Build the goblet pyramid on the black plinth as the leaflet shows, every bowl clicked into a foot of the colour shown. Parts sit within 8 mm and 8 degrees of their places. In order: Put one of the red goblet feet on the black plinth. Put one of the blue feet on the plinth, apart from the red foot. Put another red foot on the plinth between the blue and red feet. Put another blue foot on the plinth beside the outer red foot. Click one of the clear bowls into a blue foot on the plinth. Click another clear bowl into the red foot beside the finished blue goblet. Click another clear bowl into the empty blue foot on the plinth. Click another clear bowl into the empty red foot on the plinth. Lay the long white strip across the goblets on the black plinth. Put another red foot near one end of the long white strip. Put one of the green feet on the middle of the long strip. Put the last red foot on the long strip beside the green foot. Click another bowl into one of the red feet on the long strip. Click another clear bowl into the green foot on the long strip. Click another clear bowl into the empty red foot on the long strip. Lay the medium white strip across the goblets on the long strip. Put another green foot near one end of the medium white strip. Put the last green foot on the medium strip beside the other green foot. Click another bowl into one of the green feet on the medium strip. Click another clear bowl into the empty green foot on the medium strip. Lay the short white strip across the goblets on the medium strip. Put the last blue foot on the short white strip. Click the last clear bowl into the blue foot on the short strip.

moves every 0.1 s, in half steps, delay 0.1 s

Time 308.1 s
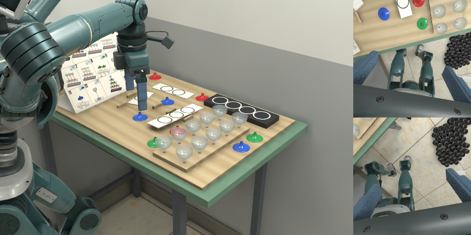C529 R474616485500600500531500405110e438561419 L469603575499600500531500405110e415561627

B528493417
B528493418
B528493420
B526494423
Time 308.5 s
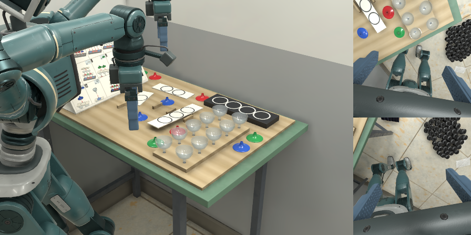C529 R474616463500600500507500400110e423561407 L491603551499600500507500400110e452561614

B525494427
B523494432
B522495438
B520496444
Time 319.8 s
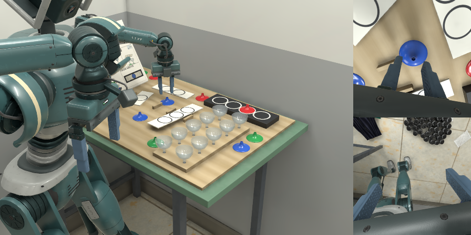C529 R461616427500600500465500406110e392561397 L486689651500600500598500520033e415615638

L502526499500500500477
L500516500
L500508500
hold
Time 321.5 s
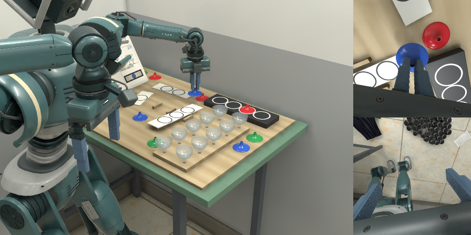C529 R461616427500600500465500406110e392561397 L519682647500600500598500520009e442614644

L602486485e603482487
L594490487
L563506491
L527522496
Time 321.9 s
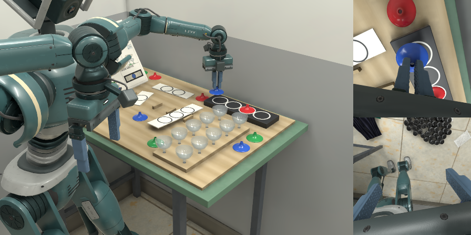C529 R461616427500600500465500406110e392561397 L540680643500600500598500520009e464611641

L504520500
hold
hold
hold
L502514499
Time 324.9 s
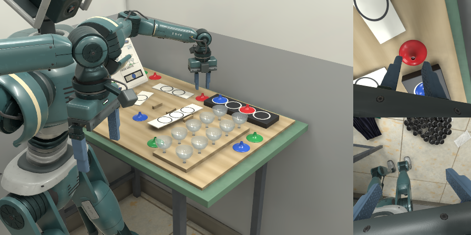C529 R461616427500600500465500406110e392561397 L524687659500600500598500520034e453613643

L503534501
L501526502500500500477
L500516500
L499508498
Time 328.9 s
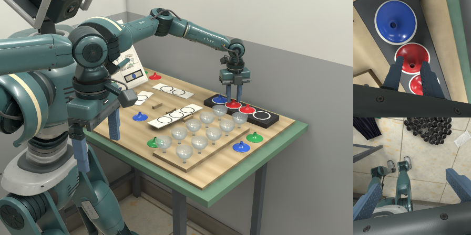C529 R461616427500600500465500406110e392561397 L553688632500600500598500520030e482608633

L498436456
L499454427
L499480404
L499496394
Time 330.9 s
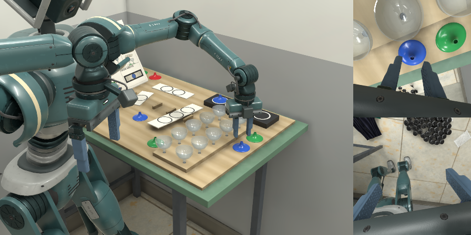C529 R461616427500600500465500406110e392561397 L552687561500600500598500520034e504606613

L502532499
L502536499500500500500
L502528499500498500477
L500518500
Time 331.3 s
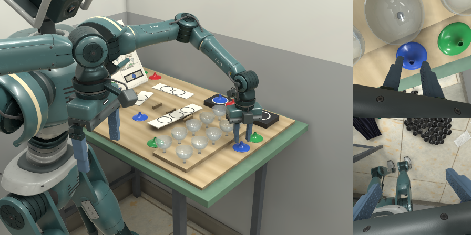C529 R461616427500600500465500406110e392561397 L553693561500600500598500520026e505607612

L500508500
hold
hold
L500486500
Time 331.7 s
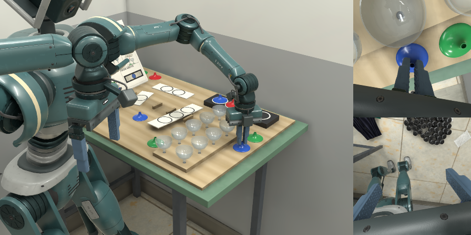C529 R461616427500600500465500406110e392561397 L553695561500600500598500520009e506608611

L500464500500500500497
L502432504
L504410512
L515408530
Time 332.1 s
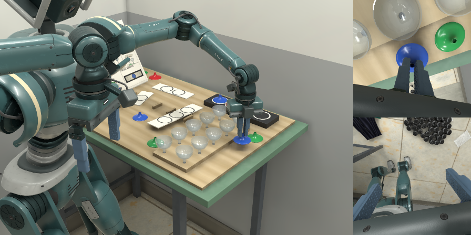C529 R461616427500600500465500406110e392561397 L553684562500600500598500520009e504606613

L526420552e481474520
L537450575
L544480590
L548506597
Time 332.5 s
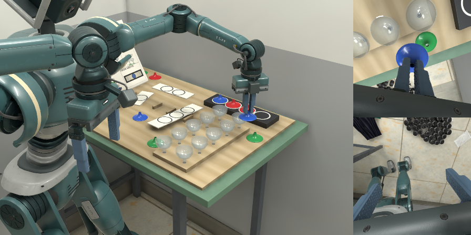C529 R461616427500600500465500406110e392561397 L559670574500600500598500520009e500601618

L550520596
L550526596
L549526594
L547526591
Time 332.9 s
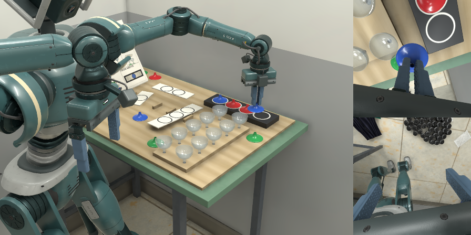C529 R461616427500600500465500406110e392561397 L570674595499600500598501520009e500604619

L543528583
L529534555
L513534522
L504522504
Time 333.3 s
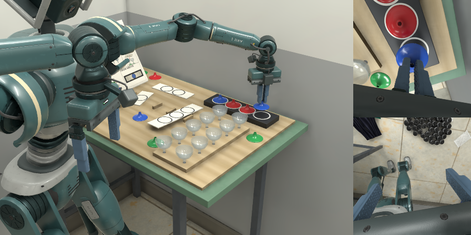C529 R461616427500600500465500406110e392561397 L577681610499600500598501520009e504608614

hold
hold
hold
L502516499
L503530496
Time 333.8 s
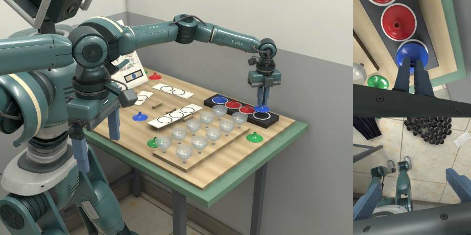C529 R461616427500600500465500406110e392561397 L577683610500600500598500520009e505609613

L503532496
L502524499
L500516500
L500508500499502498521
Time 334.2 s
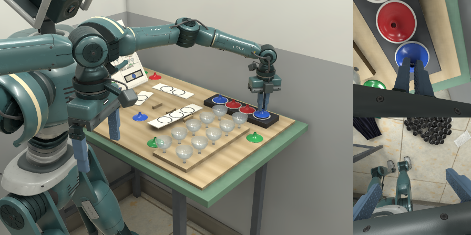C529 R461616427500600500465500406110e392561397 L578688610499600500598501520009e506612611

L500504500
L500504500500500500500
hold
hold
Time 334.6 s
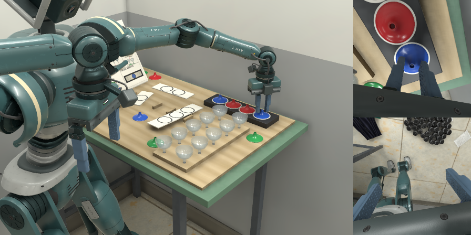C529 R461616427500600500465500406110e392561397 L578690610500600500598500520029e506612611

hold
L500486500e501488502
L496470500500500500540e492474511
Re500498500 L468460498500500500540e468470543
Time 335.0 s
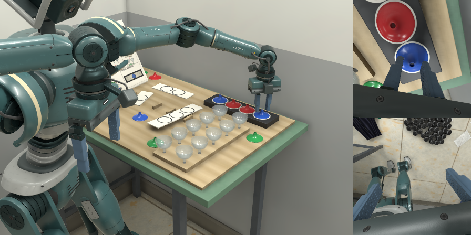C529 R461616427500600500465500406110e392561397 L578688609500600500598500520031e506611611

L437462493500500500540
L413470492
L403474490
L399480490
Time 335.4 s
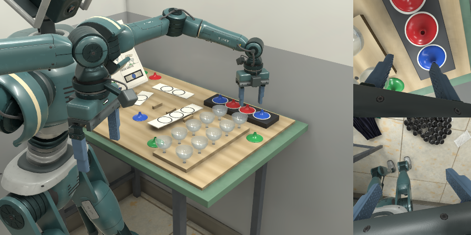C529 R461616427500600500465500406110e392561397 L564680608500600500598500520067e495606624

L398480488
L401484489
L411490491
L442508495
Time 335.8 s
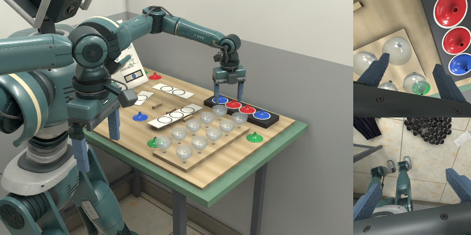C529 R461616427500600500465500406110e392561397 L543676606501600500598499520075e477607636

L475522499
L496520500
hold
hold
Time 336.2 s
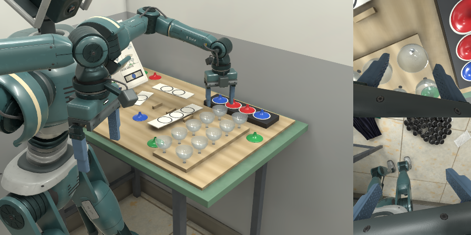C529 R461616427500600500465500406110e392561397 L537679605500600500598500520075e471608638

hold
L502514499
L504528498
L502534499
L500528500500500500469
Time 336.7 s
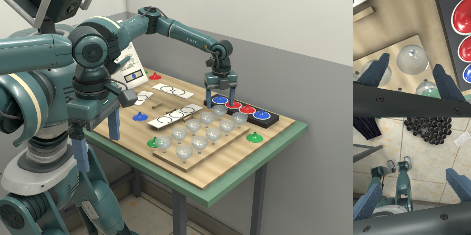C529 R461616427500600500465500406110e392561397 L537682605500600500598500520075e472608638

L500518500
L500508500
hold
hold
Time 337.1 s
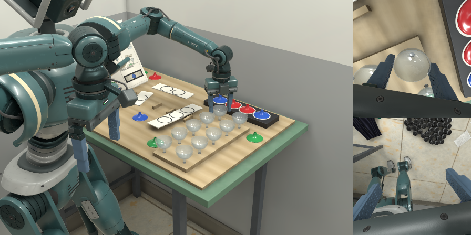C529 R461616427500600500465500406110e392561397 L538687605500600500598500520056e474608637

hold
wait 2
L500484500
L500466504
L502450530
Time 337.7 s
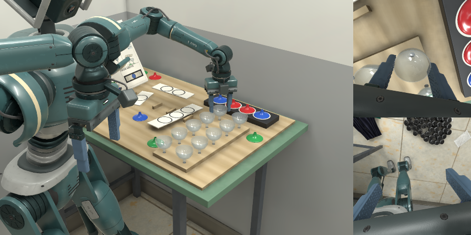C529 R461616427500600500465500406110e392561397 L538685605500600500598500520055e473608638

L505446560
L507452586e467510510
L509460598e472510507
L509462603e480508505
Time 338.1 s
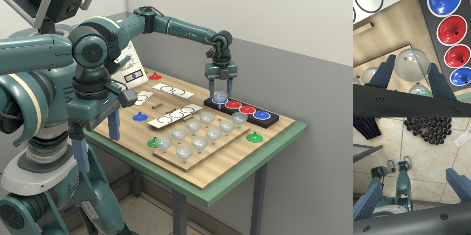C529 R461616427500600500465500406110e392561397 L539675616500600500598500520055e468609640

L509466603e490504503
L508478592
L507492577
L504510545
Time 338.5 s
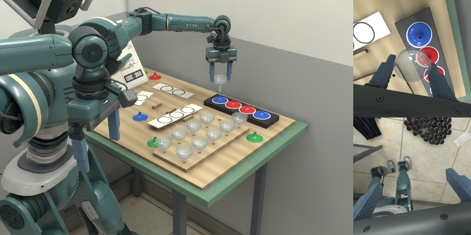C529 R461616427500600500465500406110e392561398 L540668638500600499598500520055e465610641

L502524517
L501520502
hold
hold
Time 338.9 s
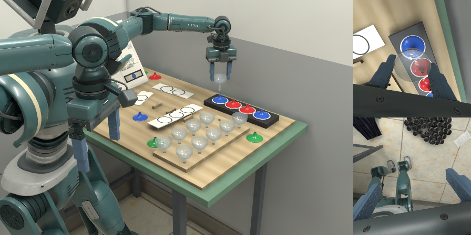C529 R461616427500600500465500406110e392561398 L541671644500600500598500520055e466610640

hold
L503508496
L504516496
L505516497
L502514499
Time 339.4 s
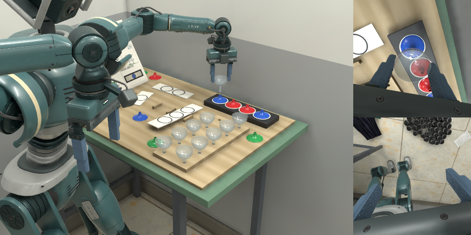C529 R461616427500600500465500406110e392561398 L541673643500600500598500520055e467610640

L500510500
L500508500
L500506500
L500506500
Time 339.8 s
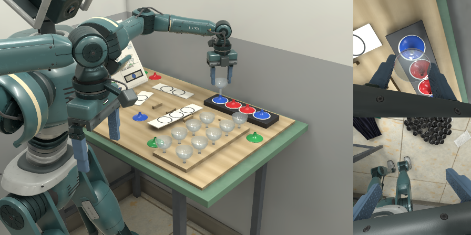C529 R461616427500600500465500406110e392561398 L542675643500600500598500520055e467609640

hold
L500502500
hold
hold
L500506500
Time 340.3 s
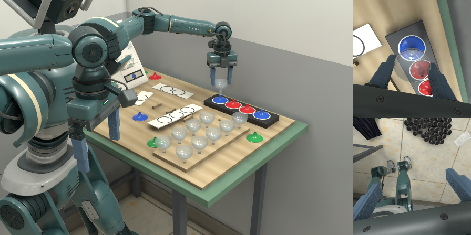C529 R461616427500600500465500406110e392561398 L542676643500600500598500520055e467609640

L498514501
L498520501
L496528502
L496528502
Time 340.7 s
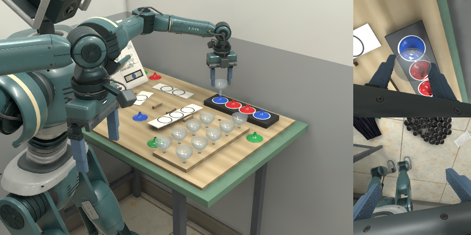C529 R461616426500600500465500406110e392561398 L542676643501600500598499520055e467609640

hold
L498518501
L498508501
L500498500
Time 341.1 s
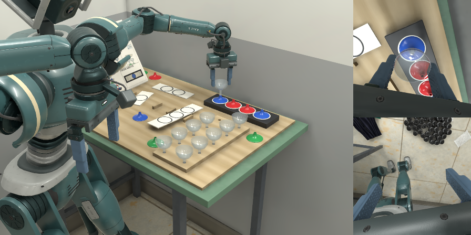C529 R461616426500600500465500406110e392561397 L542676643500600500598499520055e467609640

L500492500
L500490500
hold
hold
